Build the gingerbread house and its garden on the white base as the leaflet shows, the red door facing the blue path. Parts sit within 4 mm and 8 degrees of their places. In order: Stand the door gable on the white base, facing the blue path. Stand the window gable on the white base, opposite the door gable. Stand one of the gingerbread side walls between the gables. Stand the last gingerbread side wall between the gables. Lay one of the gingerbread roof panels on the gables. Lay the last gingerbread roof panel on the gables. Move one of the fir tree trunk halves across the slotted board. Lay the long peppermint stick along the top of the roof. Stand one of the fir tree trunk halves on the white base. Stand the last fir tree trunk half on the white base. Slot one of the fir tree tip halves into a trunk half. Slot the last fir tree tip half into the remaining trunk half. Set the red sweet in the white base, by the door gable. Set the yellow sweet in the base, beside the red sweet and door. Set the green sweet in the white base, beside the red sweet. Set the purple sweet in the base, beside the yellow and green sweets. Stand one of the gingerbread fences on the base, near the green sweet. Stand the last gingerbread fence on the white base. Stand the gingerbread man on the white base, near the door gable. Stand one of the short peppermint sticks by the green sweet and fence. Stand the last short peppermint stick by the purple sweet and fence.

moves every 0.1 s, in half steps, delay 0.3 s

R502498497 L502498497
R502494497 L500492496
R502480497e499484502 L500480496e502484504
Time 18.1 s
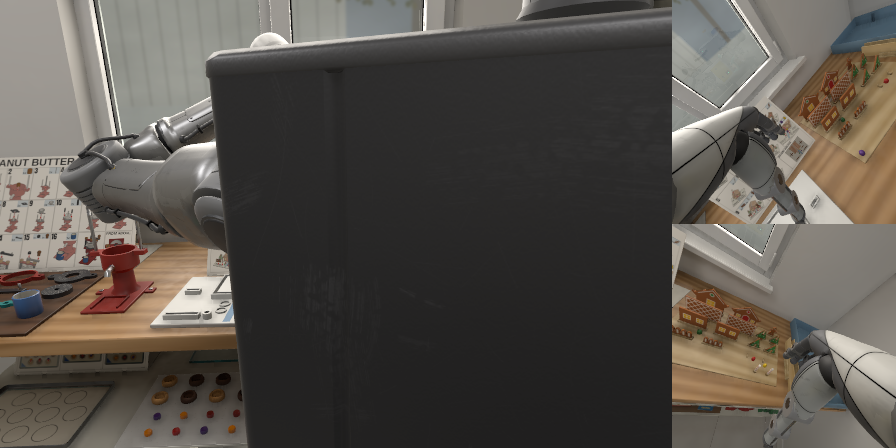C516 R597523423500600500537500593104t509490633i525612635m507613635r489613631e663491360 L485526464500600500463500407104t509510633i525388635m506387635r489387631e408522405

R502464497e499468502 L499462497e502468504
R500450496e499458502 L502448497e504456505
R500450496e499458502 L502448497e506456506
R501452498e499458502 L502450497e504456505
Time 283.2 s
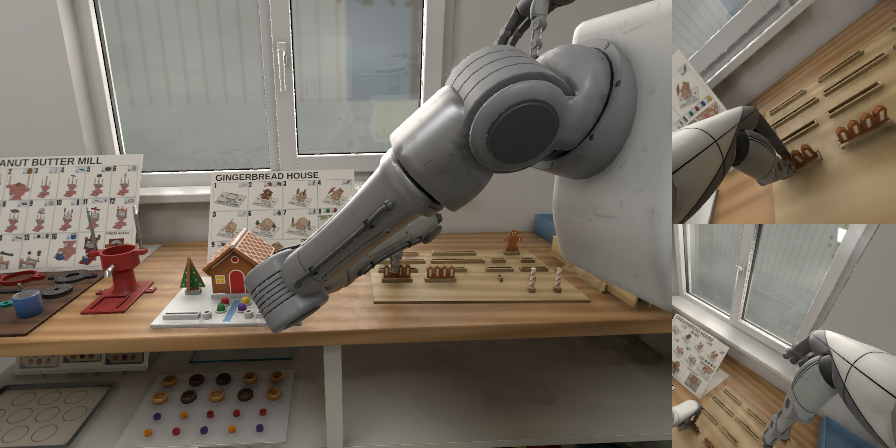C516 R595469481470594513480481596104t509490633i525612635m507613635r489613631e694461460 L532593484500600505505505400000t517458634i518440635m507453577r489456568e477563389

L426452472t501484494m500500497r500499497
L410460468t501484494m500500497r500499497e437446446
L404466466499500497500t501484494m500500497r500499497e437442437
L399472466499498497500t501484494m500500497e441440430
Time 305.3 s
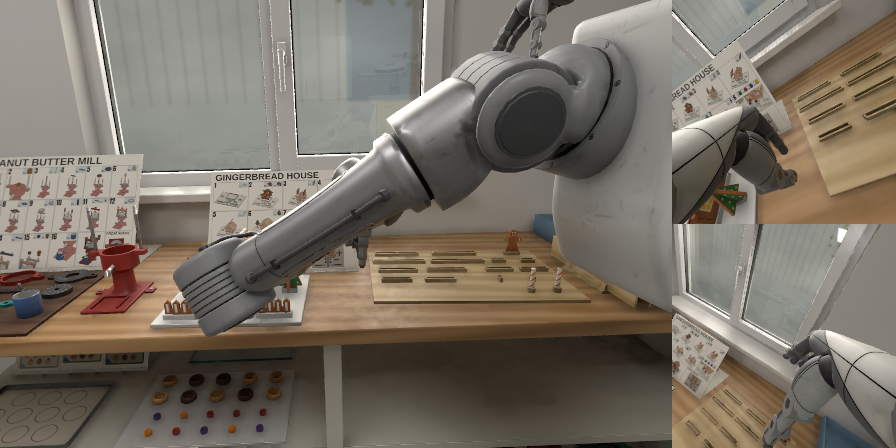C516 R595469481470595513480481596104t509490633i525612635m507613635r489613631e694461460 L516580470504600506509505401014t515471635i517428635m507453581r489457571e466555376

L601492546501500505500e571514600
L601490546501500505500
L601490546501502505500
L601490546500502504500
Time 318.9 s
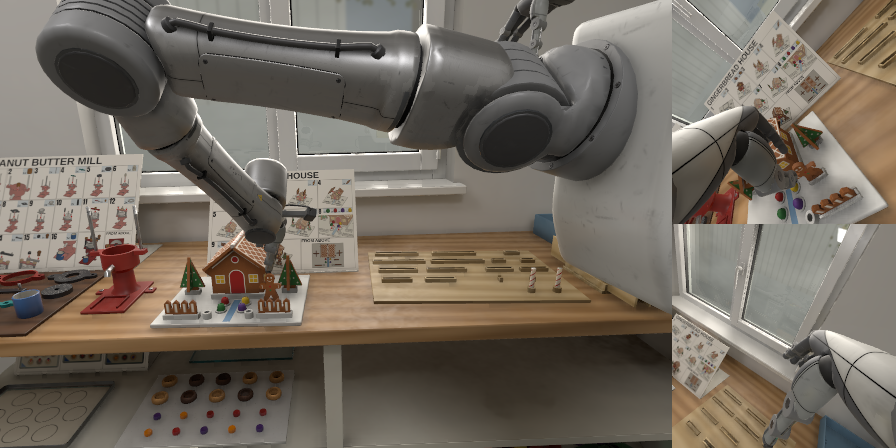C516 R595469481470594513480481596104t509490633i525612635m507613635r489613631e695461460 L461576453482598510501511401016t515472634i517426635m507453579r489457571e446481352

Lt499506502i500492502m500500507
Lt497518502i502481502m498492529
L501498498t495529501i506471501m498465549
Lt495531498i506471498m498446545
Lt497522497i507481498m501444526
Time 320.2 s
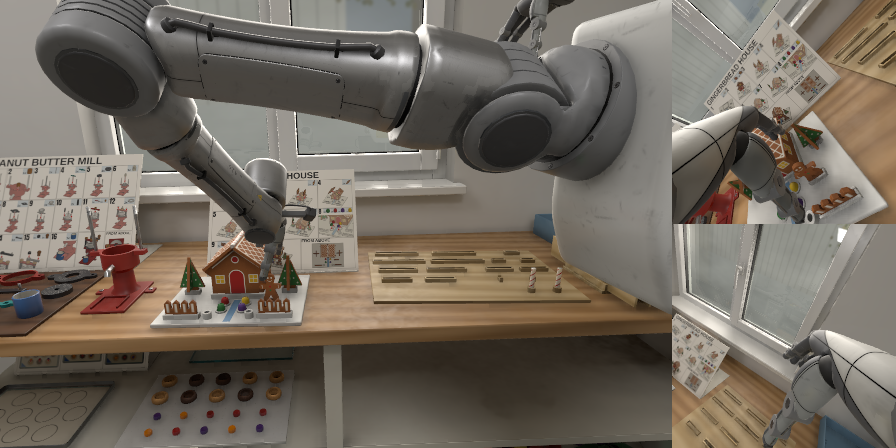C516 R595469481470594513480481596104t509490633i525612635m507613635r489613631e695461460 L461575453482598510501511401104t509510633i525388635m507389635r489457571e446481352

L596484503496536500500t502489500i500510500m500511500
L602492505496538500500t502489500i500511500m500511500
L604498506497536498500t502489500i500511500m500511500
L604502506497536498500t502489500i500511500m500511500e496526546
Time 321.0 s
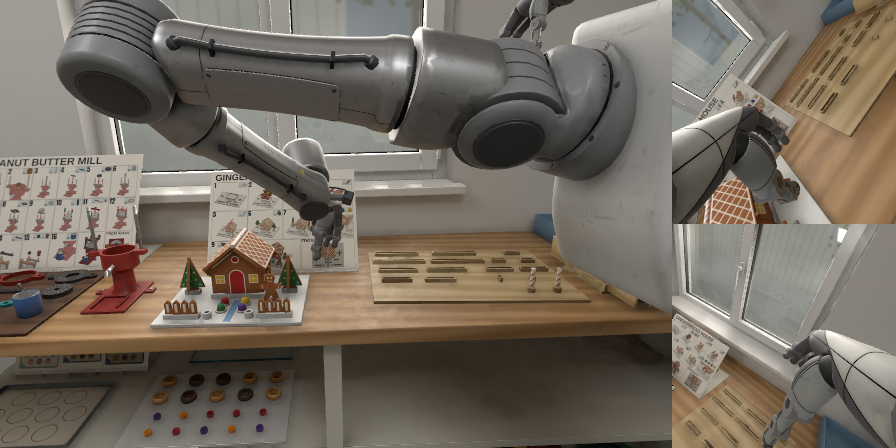C516 R595469481470594513480481596104t509490633i525612635m507613635r489613631e694461460 L493570456488599512462507408052t513484634i526414635m506418635r489457571e446484360

L604502506497536498500t501497500
L602504505497538498500t500497499i500503500
L604502506497538498500t500501500i500501500
L603502507497536498500t500499500m500499500e532510596
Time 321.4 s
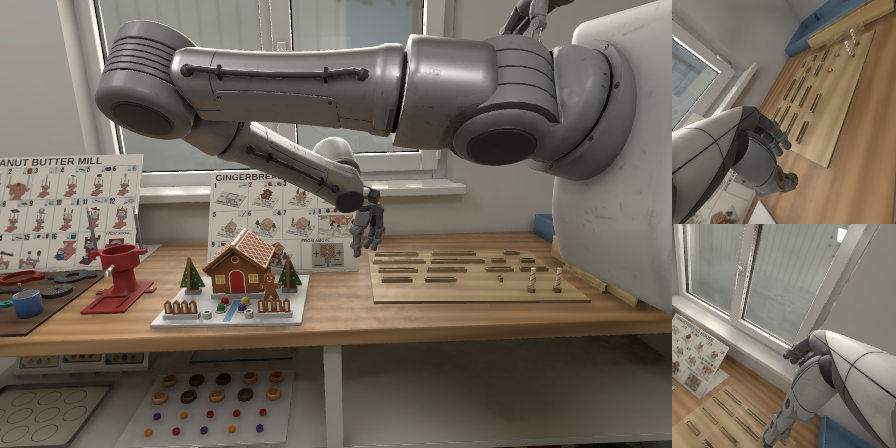C516 R595469481470594513480481596104t509490633i525612635m507613635r489613631e694461460 L515571458493599512438505422034t514475634i526423635m506425635r489457571e446489373

L603502507497536498500e535504598
L603502507497536498500
L604502506495536497500
L602502505495538497500m500501500
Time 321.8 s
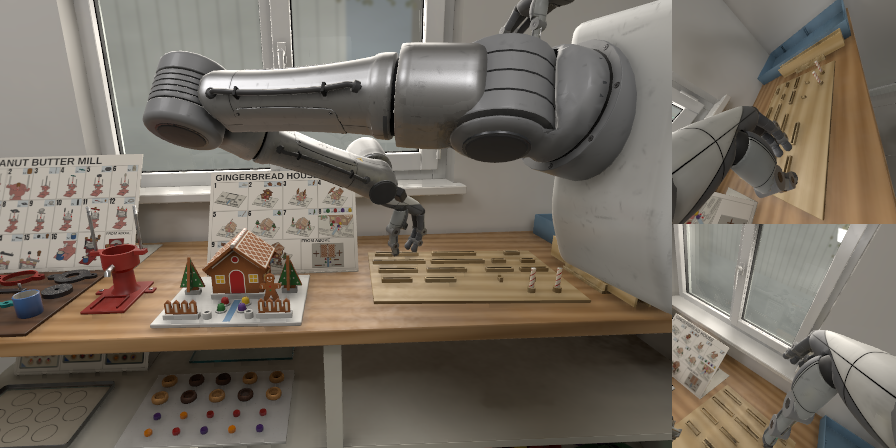C516 R595469481470595513480481596104t509490633i525612635m507613635r489613631e694461460 L537572460497599511419504442032t515474634i526426635m506426635r489457571e451494391

L602502505497538498500
L601502506497536498500
L603502507497536498500
L603502507497536498500
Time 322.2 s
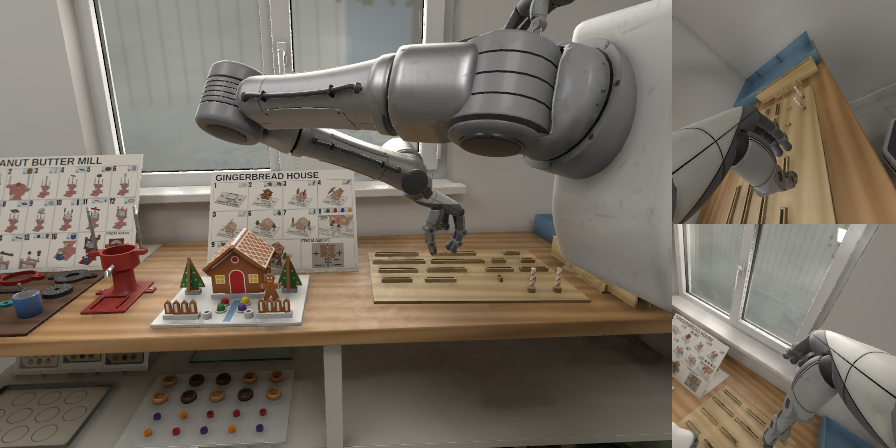C516 R595469481470594513480481596104t509490633i525612635m507613635r489613631e694461460 L559573462501600507406503466031t515473634i526426635m506425635r489457571e461494412

L602504505497536498500
L601504506497536498500
L601506506497536498500
L595508505498534499500
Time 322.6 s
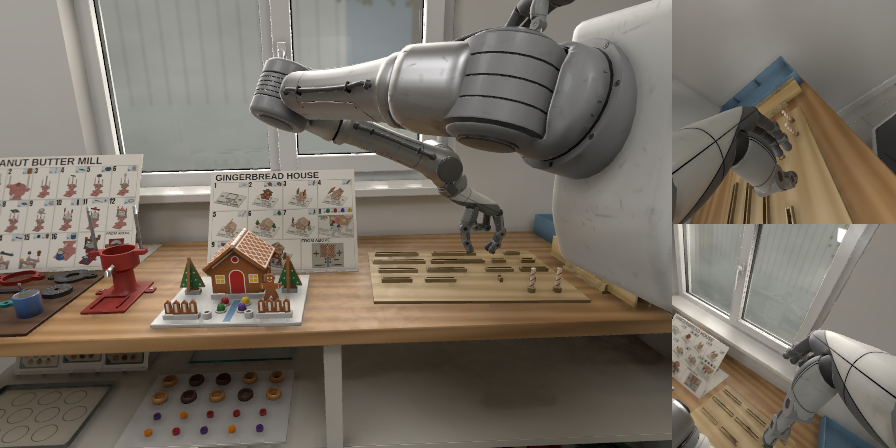C516 R595469481470594513480481596104t509490633i525612635m507613635r489613631e694461460 L581574464504600504400504493030t515473634i526426635m506426635r489457571e479490432

L581516501498528499500
L560520501498522499500
L532524498e540532515
L508522498
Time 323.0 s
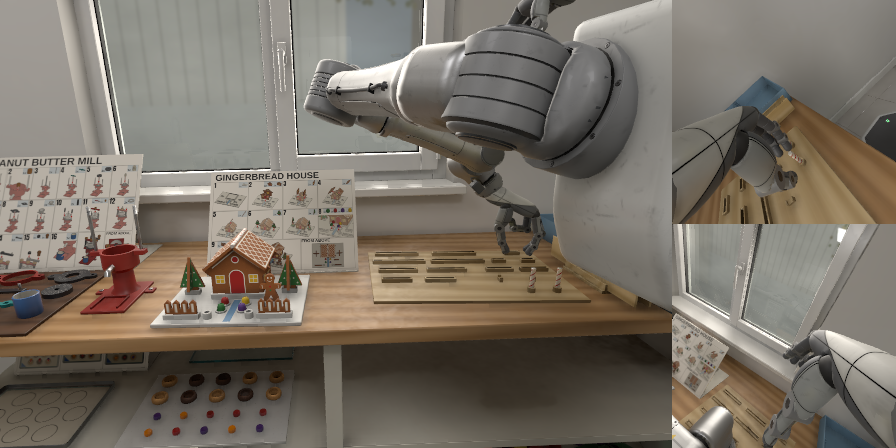C516 R595469482470594513480481596104t509490633i525612635m507613635r489613631e694461460 L602576465505600500402505520030t515473634i526426635m506426635r489457571e500491446

L499514497
L498506496
L498502496500500500500
hold
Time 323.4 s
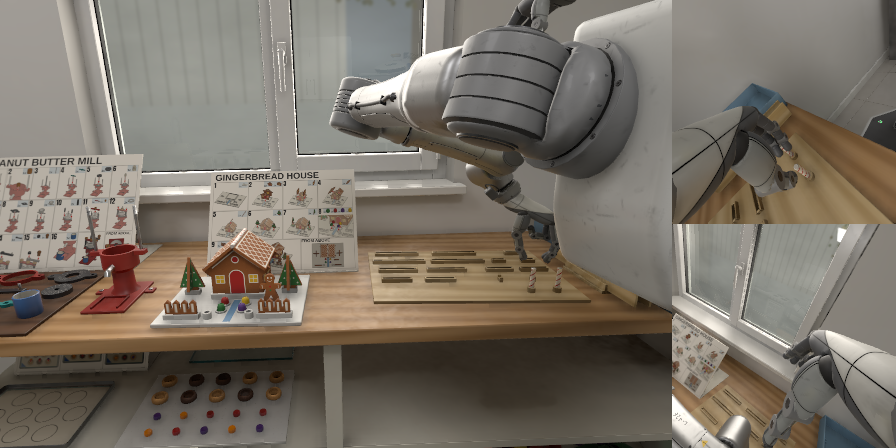C516 R595469482470594513480481596104t509490633i525612635m507613635r489613631e694461460 L611581466505600498405505529030t515473634i526426635m506426635r489456571e510497450

hold
hold
hold
hold
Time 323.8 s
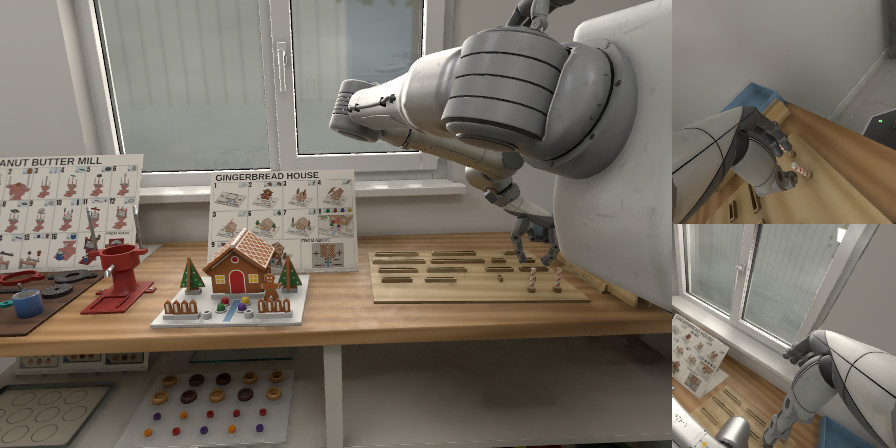C516 R595469481470594513480481596104t509490633i525612635m507613635r489613631e695461460 L611582466505600498405505529030t515473634i526426635m506426635r489456571e510498450

L497498498
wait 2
L498498496
Le491532495
Le480574486
L499500497e478602478
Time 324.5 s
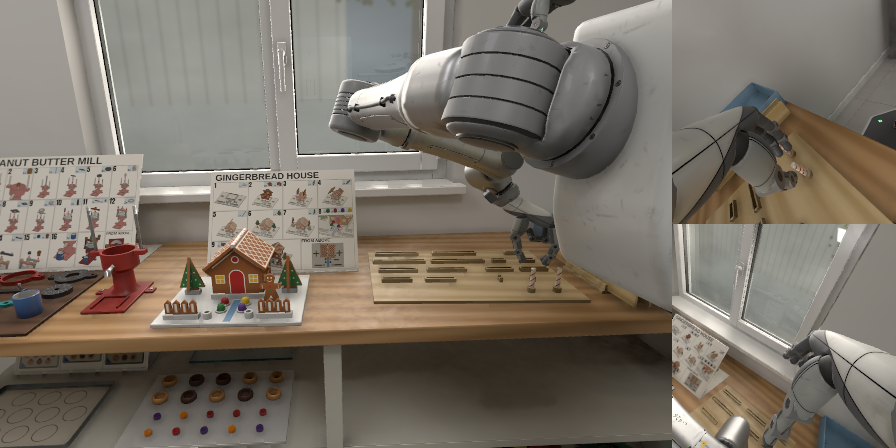C516 R595469481470594513480481596104t509490633i525612635m507613635r489613631e695461460 L611582466505600498405505529030t515473634i526426635m506426635r489456571e509498450

Le486610473
Le492608470
Le503606467
Le514604464
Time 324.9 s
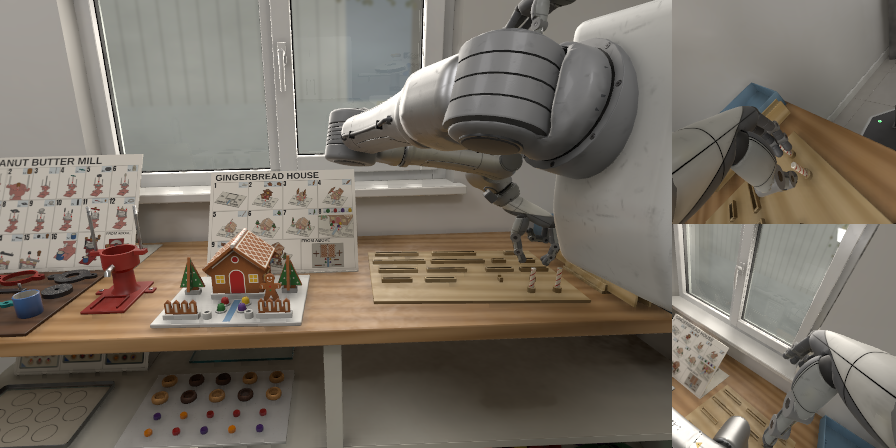C516 R595469481470594513480481596104t509490633i525612635m507613635r489613631e695461460 L611582466505600498405505529030t515473634i526426635m506426635r489456571e506510447

Le523602460
Le533600459
Le529570471
hold
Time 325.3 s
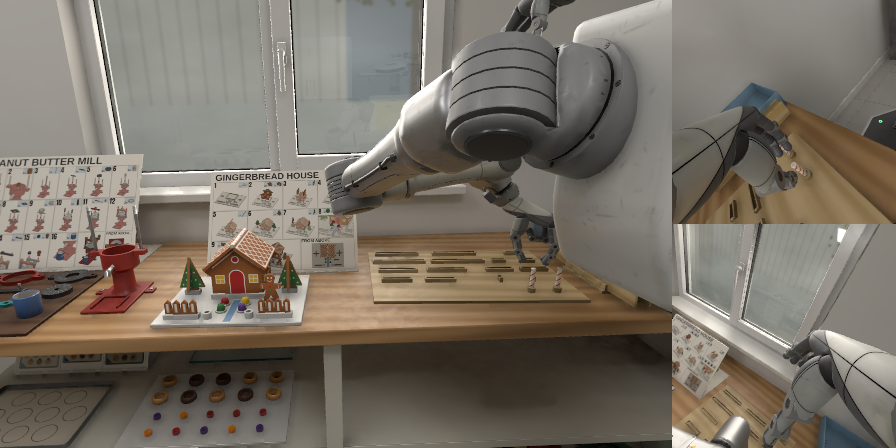C516 R595469481470594513480481596104t509490633i525612635m507613635r489613631e695461460 L610582466505600498405506529030t515473634i526426635m506426635r489456571e506533440

hold
hold
L499518497t500499500i500502500m500501500
L502536497t501496500i500505500m500505500
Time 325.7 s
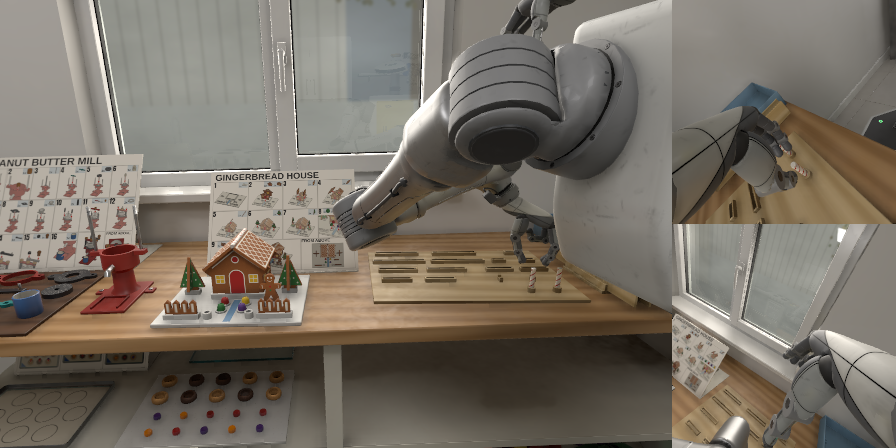C516 R595469481470594513480481596104t509490633i525612635m507613635r489613631e694461460 L610582466505600498405506529030t515473634i526426635m506426635r489456571e510548434

L502536497
L502526497t501496500i500505500m500505500
L499512497t501496500i500505500m500505500
L499502497i500505500m500505500
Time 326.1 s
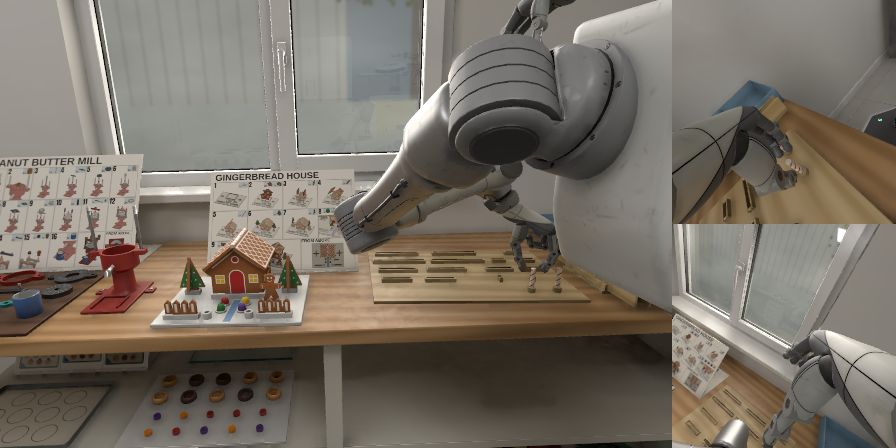C516 R595469481470594513480481596104t509490633i525612635m507613635r489613631e694461460 L611587465505600498405505529025t515471634i526429635m506429635r489456571e511549433

Lt501497500i500505500m500505500
Lt501497500i500505500m500505500
Lt501496500i500505500m500505500
Li500506500m500505500
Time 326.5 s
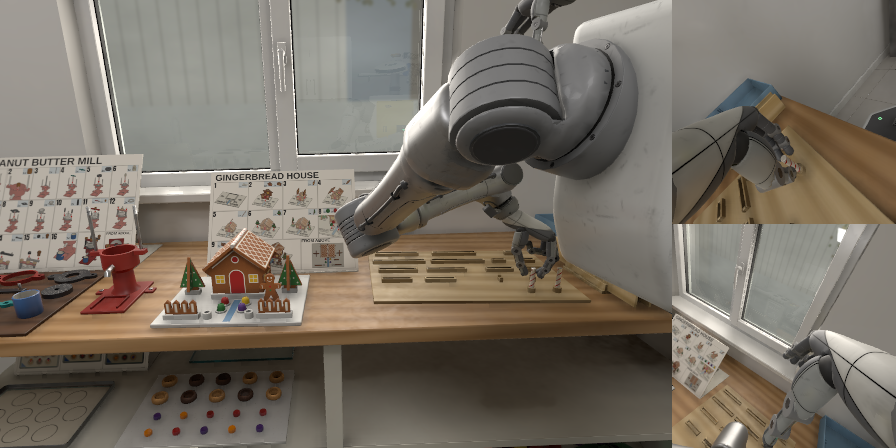C516 R595469481470594513480481596104t509490633i525612635m507613635r489613631e694461460 L611590466505600498405505529015t516466634i526435636m506435635r489456571e511551432

Lt501496500i500506500m500505500
Lt501496501i500505500m500505500
Lt500498501
Lt500497499i499503499m500501499
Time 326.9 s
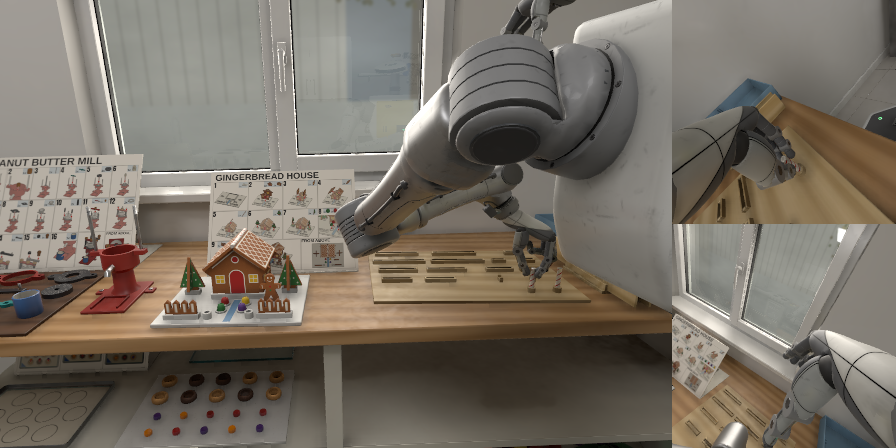C516 R595469481470594513480481596104t509490633i525612635m507613635r489613631e694461460 L611590466505600498405505529005t516462634i526441636m506441635r489456571e511551432

Lt501492497i498504498m500502498r500500497
L499498497t501488495i498505497m500504497
L499486497t501489496r500500497
L497474498t501489497i499507498m500506498r500500497
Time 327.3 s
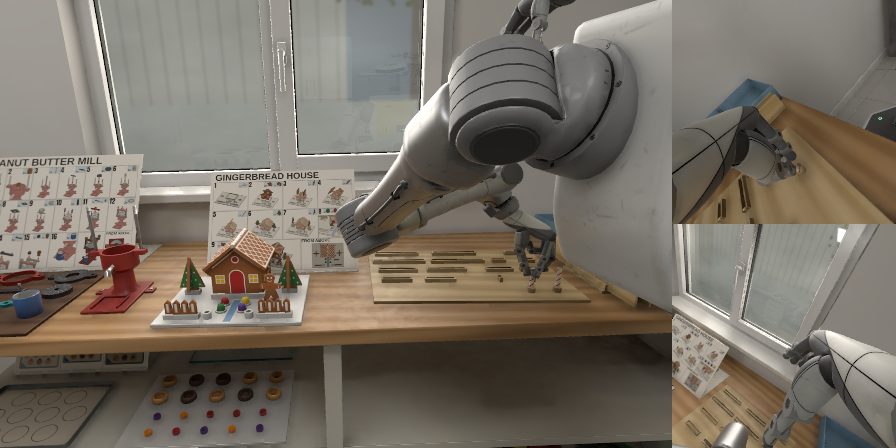C516 R595469481470594513480481596104t509490633i525612635m507613635r489613631e694461460 L611590466505600498405505529002t516462635i526444636m506443636r489456571e511551432

L486470496500498500500t501489497r500500497
L471470494500494500500t501489497r500500497
L442474491502488501500t501489497m499506497r500499497
L415480487504484500500t501489497r500499497
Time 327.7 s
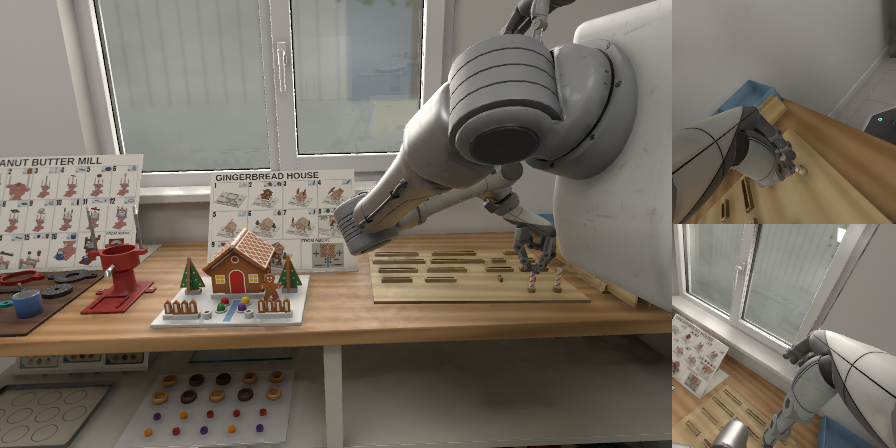C516 R595469481470594513480481596104t509490633i525612635m507613635r489613631e694461460 L611587465505600498405505529000t517460634i526444636m507444635r489456567e511550433

L398486484504480500500t501489496r500499497
L392490482503478502500
L389494483503478502500t501490496r500499498
L392496482503478502500e417494425
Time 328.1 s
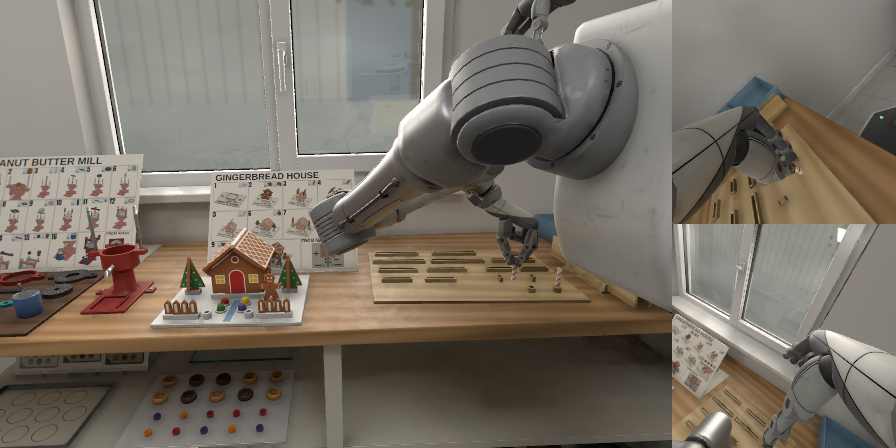C516 R595469482470594513480481596104t509490633i525612635m507613635r489613631e695461460 L597582464505600501402504520000t517459634i526446636m506444635r489455563e499548428

L394496483503476502500e423490422
L394494483503478502500t501490497r500499499e426480421
L391494484502478504500e429474420
L393496485502478504500
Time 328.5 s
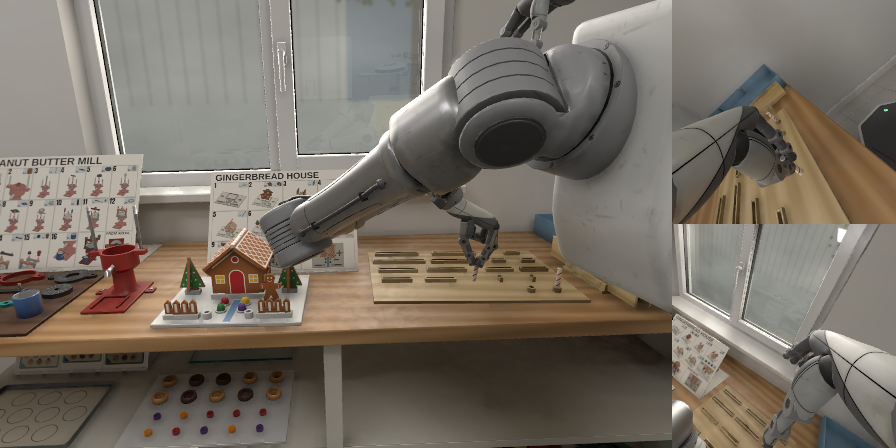C516 R595469481470594513480481596104t509490633i525612635m507613635r489613631e695461460 L573580460504600505400503503000t517459634i526446636m506444635r489454561e480547413

L394496483503478502500
L394494483503478502500
L394494483503478502500
L394494483503478502500
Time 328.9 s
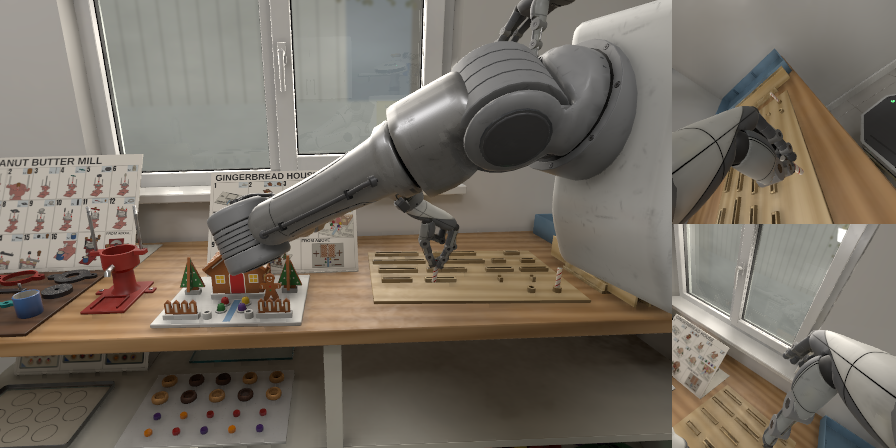C516 R595469481470594513480481596104t509490633i525612635m507613635r489613631e695461460 L550579457501600508401502486000t517459634i526446636m506444635r489454560e464542394

L394496483503476502500
L394496486503476502500
L394494486502478504500
L395494484504478505500
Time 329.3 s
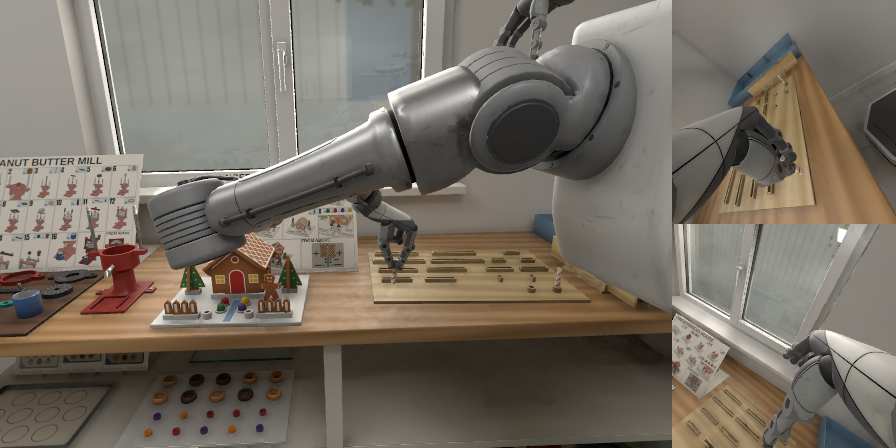C516 R595469481470594513480481596104t509490633i525612635m507613635r489613631e695461460 L526578454499599511405502470000t517459634i526446636m506444635r489454560e452532374

L394494483505478503500
L394494483503478502500
L395494484503478502500e495442450
L395494484505476503500e499446455
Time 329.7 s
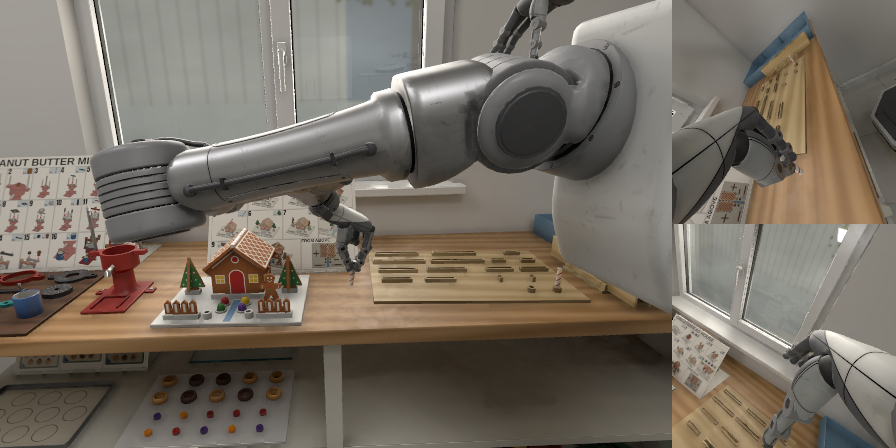C516 R595469481470594513480481596104t509490633i525612635m507613635r489613631e695461460 L500577451495599514412502452000t517459634i526446636m506444635r489454560e446514354

L395494484504476505500e501450463
L395492484502478504500
L395492484503478502500
L394494483503478502500
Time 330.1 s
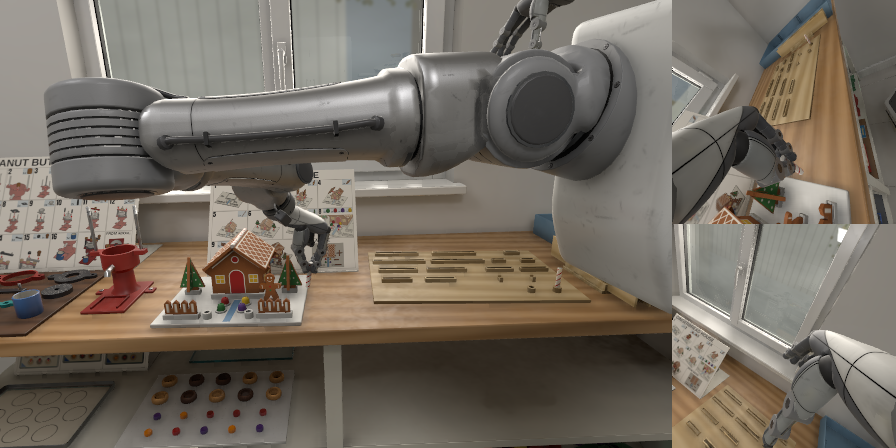C516 R595469481470594513480481596104t509490633i525612635m507613635r489613631e695461460 L476576448491598516422503438000t517459634i526446636m506444635r489454560e446501343

L394496483502476504500
L394496483504476505500
L398502484504478505500
L403510484503480502500e501524491
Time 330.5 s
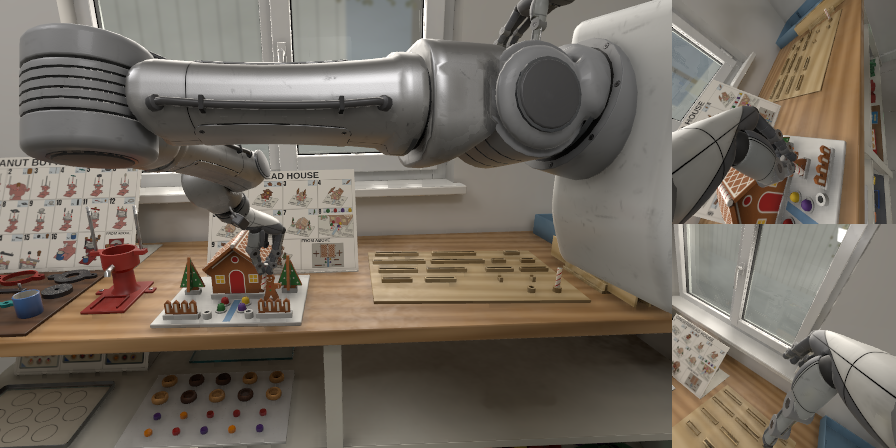C516 R595469481470594513480481596104t509490633i525612635m507613635r489613631e695461460 L456576445488598517432504427000t517459634i526446636m506444635r489454560e446495339

L422524486503482502500
L447534492502486504500
L474532496
L495524497
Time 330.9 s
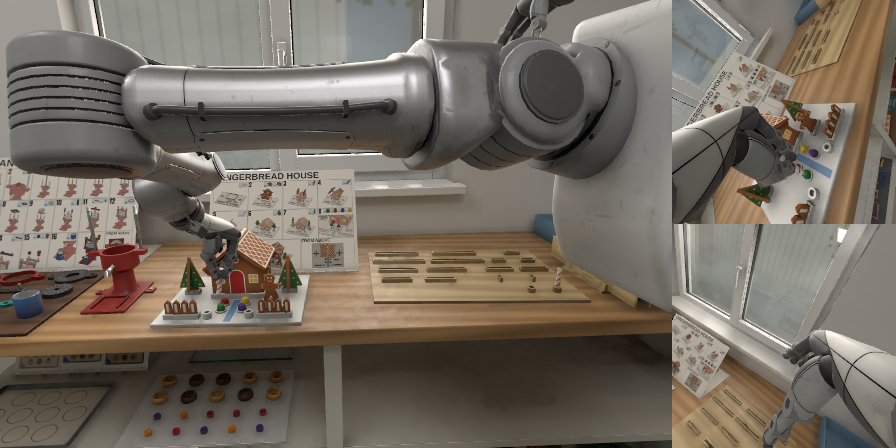C516 R595469481470594513480481596104t509490633i525612635m507613635r489613631e695461460 L434577442484597517444506417000t517459634i526446636m506444635r489454560e447497335

L504516498
L504506498
hold
hold
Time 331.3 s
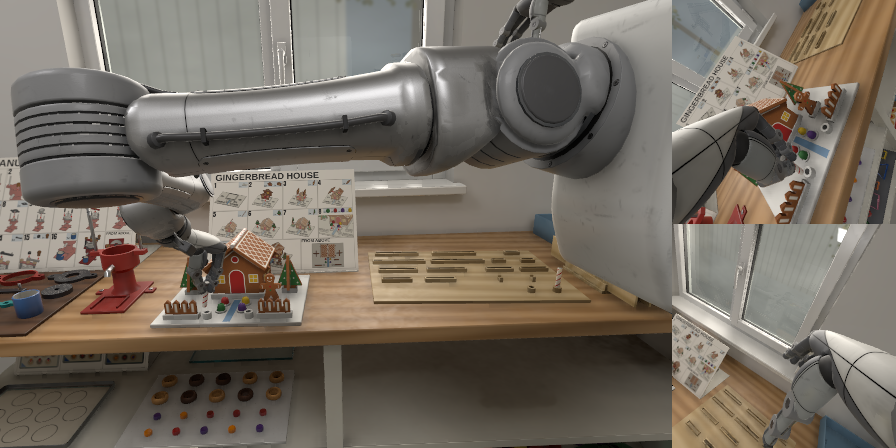C516 R594469481470594513480481596104t509490633i525612635m507613635r489613631e695461460 L428584441482597517448506415000t517459634i526446636m506444635r489454560e447503335

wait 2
L505498499
hold
L505496499
hold
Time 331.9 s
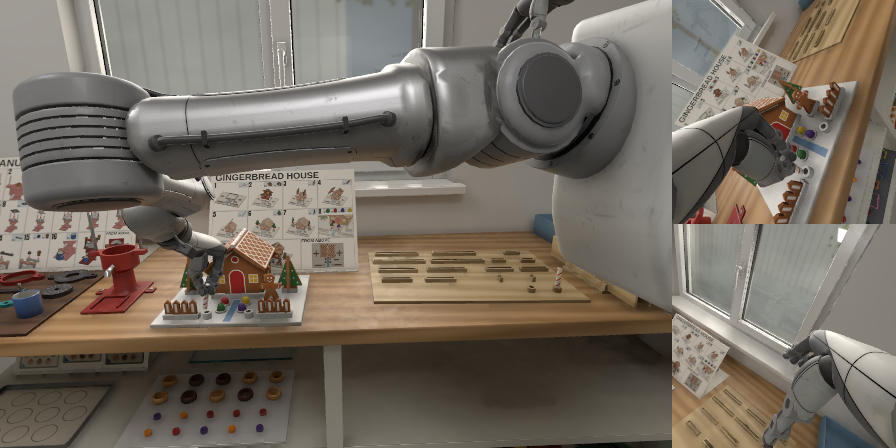C516 R595469481470594513480481596104t509490633i525612635m507613635r489613631e695461460 L428585441482597517448505415000t517459634i526446636m506444635r489454560e447504335

hold
L500500496504500498500
L500502493507500497500
L501504491507500497500
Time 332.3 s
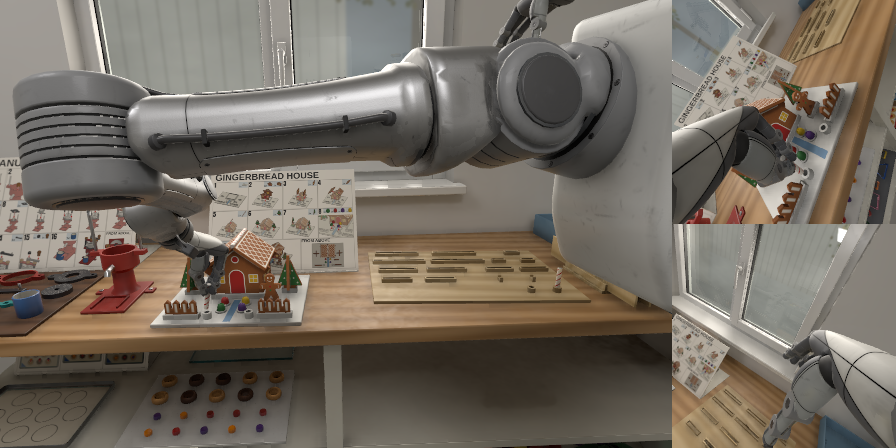C516 R595469481470594513480481596104t509490633i525612635m507613635r489613631e695461460 L429585441482597517448505415000t517459634i526446636m506444635r489454560e447503335

L501502494505502499500
L502504497
L504506498
hold
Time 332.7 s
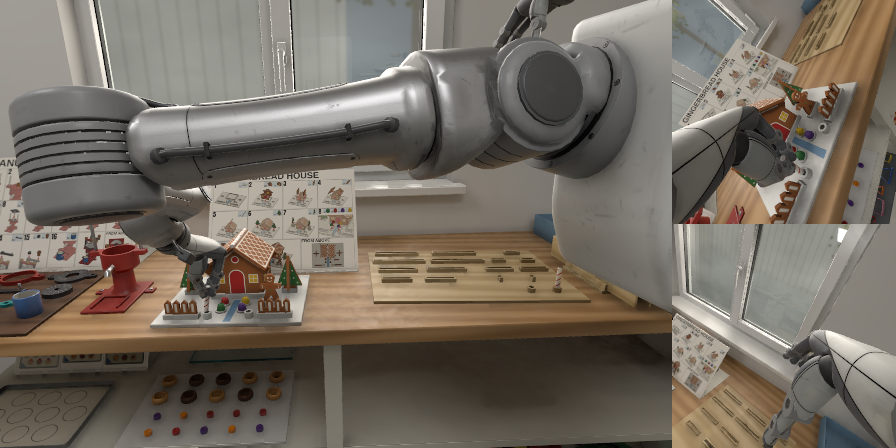C516 R594469481470594513480481596104t509490633i525612635m507613635r489613631e695461460 L428586440484596521447510415000t517459634i526446636m506444635r489454560e448506333

L504500498499500497500
L498500499494498490500
L491500504488498481500
L486502508484500476500
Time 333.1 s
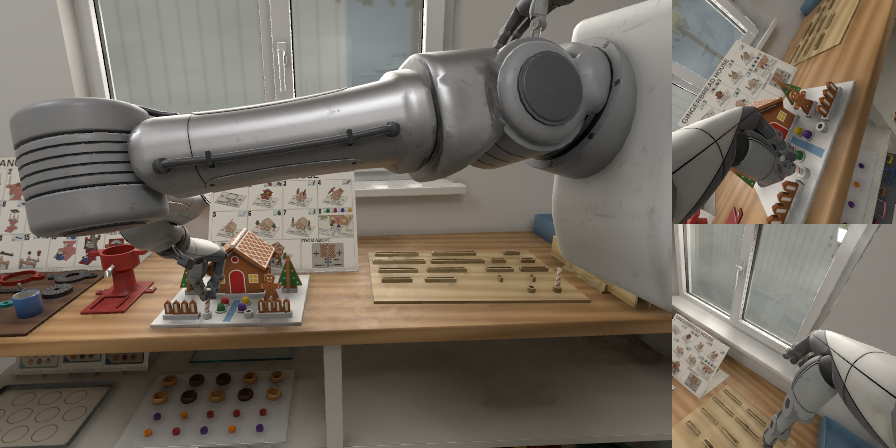C516 R595469481470594513480481596104t509490633i525612635m507613635r489613631e695461460 L429587440485597522447511416000t517459634i526446636m506444635r489454560e448509333

L488506509487500476500
L491506507491500483500
L497506501493500491500
L501502498
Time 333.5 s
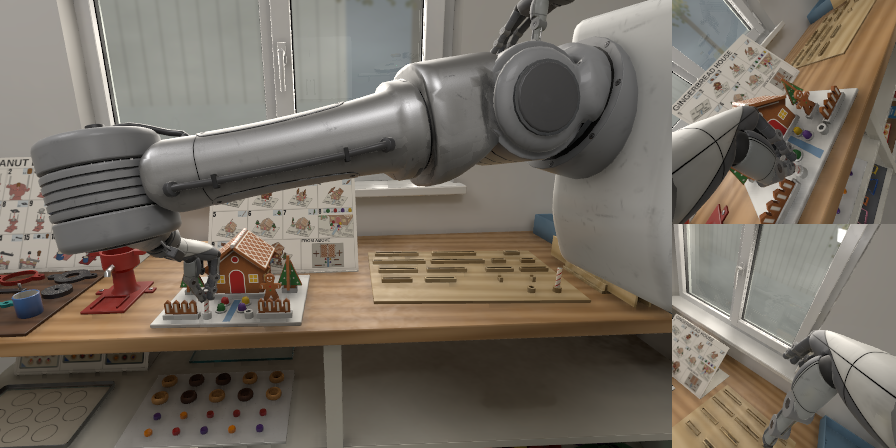C516 R595469481470594513480481596104t509490633i525612635m507613635r489613631e695461460 L427588441498599513449511415000t517459634i526446635m506444635r489454560e447513338

L504500498498500499500
hold
L501498498
Lt501490497i498505498
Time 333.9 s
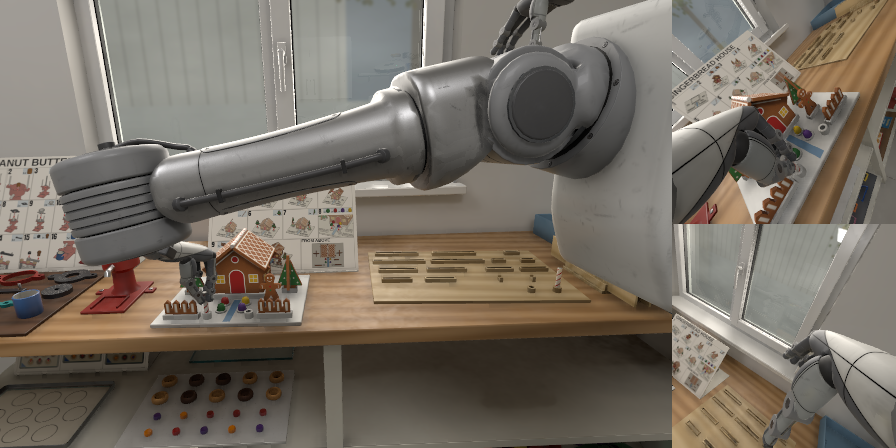C516 R595469481470594513480481596104t509490633i525612635m507613635r489613631e695461460 L426590442505599510450511414000t517459634i526446635m506444635r489454560e447517343

L501500498t500496498i499499499m500500498r500501502
Lt499506500i501490501m501489500r500501506
Lt498513500i501482500m500485500r500503510
Lt498515501i500484501m500483501
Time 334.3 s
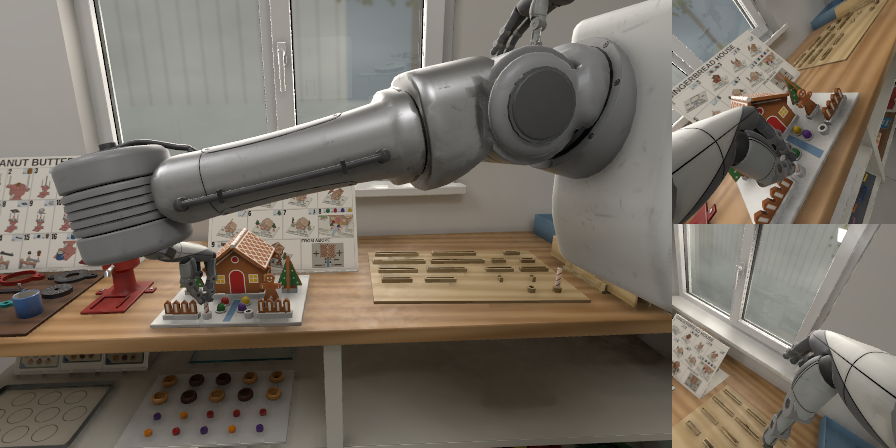C516 R595469481470594513480481596104t509490633i525612635m507613635r489613631e695461460 L426590442505599509450511414000t517459634i526446635m506444635r489454560e447518343

Lt498509500i499488499r500501505
Lm500496500r500500502
L504494498
L504490498
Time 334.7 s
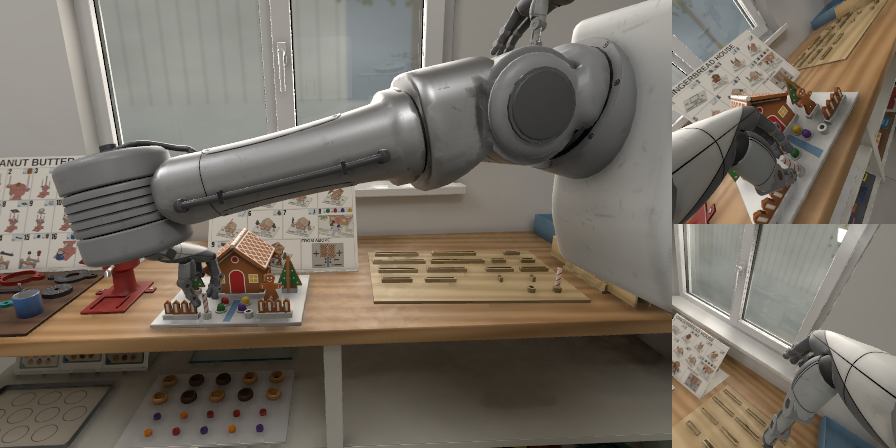C516 R595469481470594513480481596104t509490633i525612635m507613635r489613631e695461460 L426590442505599509450511414027t515471634i526429636m506428635r489457570e447518343

L502478497
L503466495
L512450495500502500500e495464492
L525440496500506500500e494454494
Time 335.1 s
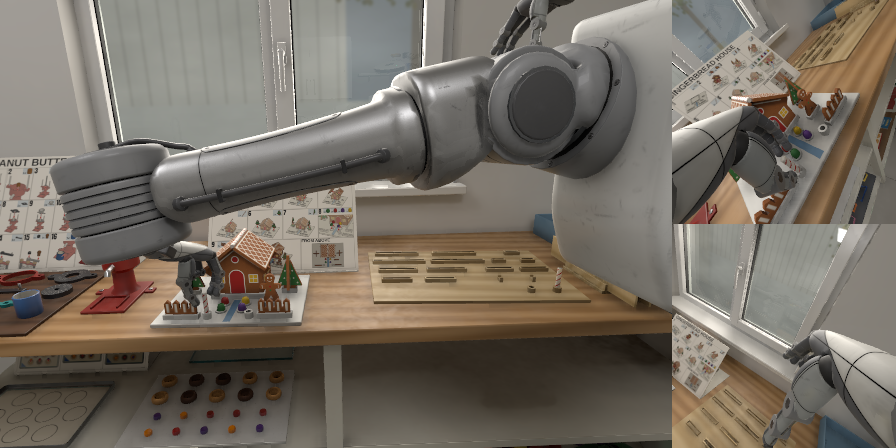C516 R595469481470594513480481596104t509490633i525612635m507613635r489613631e695461460 L426589442505599509450511414031t515473634i526425635m506426635r489457571e447517343

L560450501500512500500e497462489
L593466504500518500500e498468492
L609482509500522500500e498478499
L612486511500522500500
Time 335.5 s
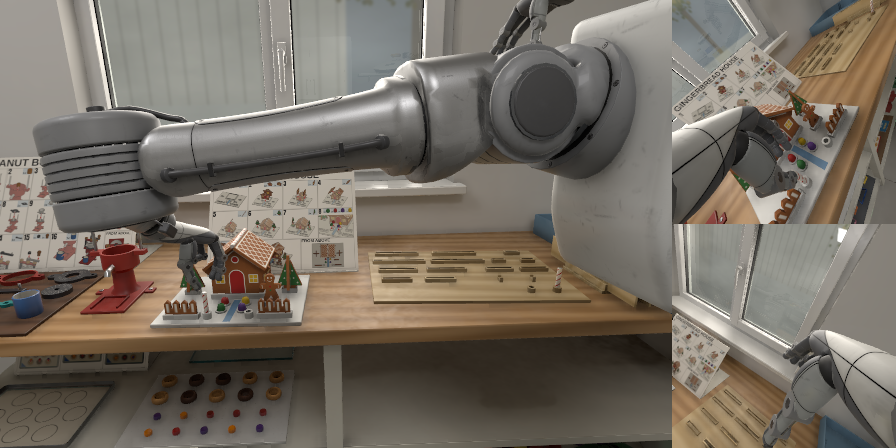C516 R594469481470594513480481596104t509490633i525612635m507613635r489613631e695461460 L430579442505599509447510416031t515473634i526425635m506426635r489457571e446510341

L612494511500522500500
L612496511500522500500
L612498511501522498500
L612498511501520498500
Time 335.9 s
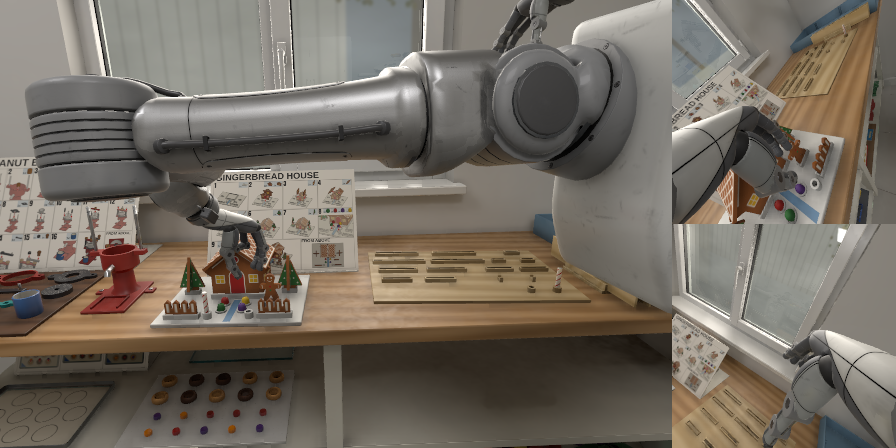C516 R595469481470594513480481596104t509490633i525612635m507613635r489613631e695461460 L453575444505600508435509425031t515473634i526425635m506426635r489457571e446503340

L612498511500520500500e499526537
L614496512500522500500e499528541
L614496512501522498500
L611498513501522498500
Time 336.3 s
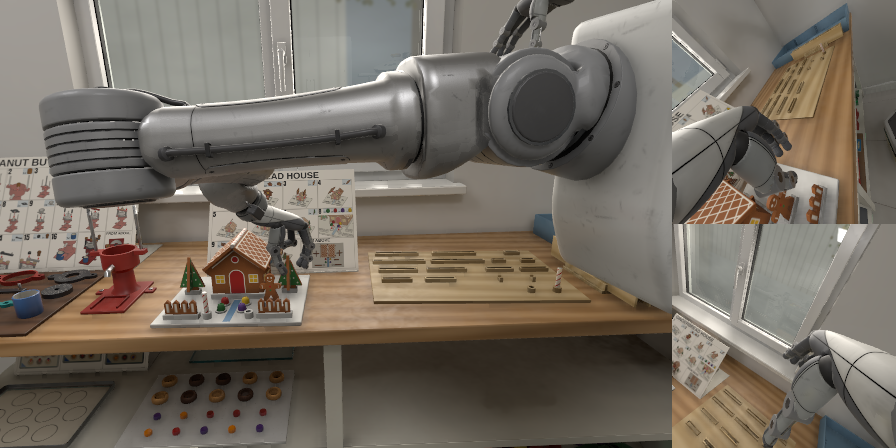C516 R595469481470595513480481596104t509490633i525612635m507613635r489613631e695461460 L476575447506600507424509436031t515473634i526425635m506426635r489457571e446505344

L611498513500520500500
L612498511500520500500
L612496511500522500500
L612496511500522500500
